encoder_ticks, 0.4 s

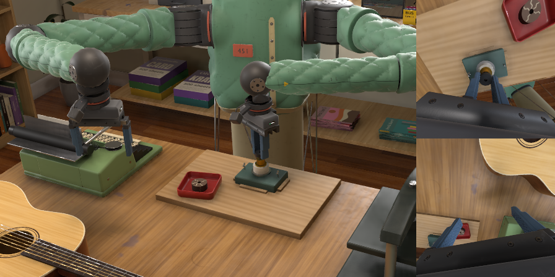R joints 103 49 -91 93 -81 98 -135, 833 -306 232, 0 0 -100, 0 -100 0, 110. L joints 94 37 -89 121 93 -91 34, 620 42 109, 0 0 -100, -77 -64 0, 25. Torso joints 493. Camera 2103 184 949, -87 -16 -47, -15 99 -7
3219,2602,1017,3103,1122,3167,508,110,3116,2466,1031,3429,3111,1015,2437,25,493

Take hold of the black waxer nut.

3219,2602,1017,3103,1122,3167,507,110,3109,2466,1040,3428,3108,1009,1846,0,493
